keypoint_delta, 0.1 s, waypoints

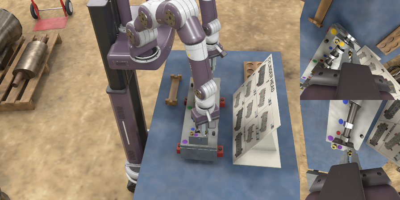R 97 998 832, 0 100 0, 95 0 32, 12. L 167 998 1214, 0 100 0, 95 0 32, 12. Base. Camera 1196, -8 69 72, 99 12 0

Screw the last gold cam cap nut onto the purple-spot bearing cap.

R500510500512500504489500497 L500509499489499497512499505 B500500500
